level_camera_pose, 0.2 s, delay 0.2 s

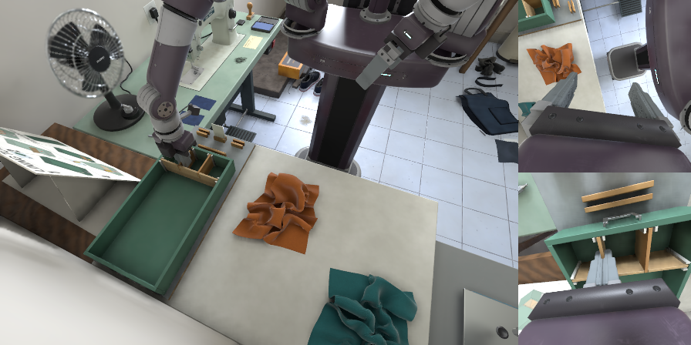R -241 599 431, -1 100 -1, 92 1 -40, 4. L 234 337 464, -28 94 21, 72 7 69, 94. Base. Camera 657, -3 84 54, 100 4 0
R440650358499600499592501460004 L559584366472594521572507569094 B500500500

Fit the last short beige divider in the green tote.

R440646358500600499592500460021 L558584366
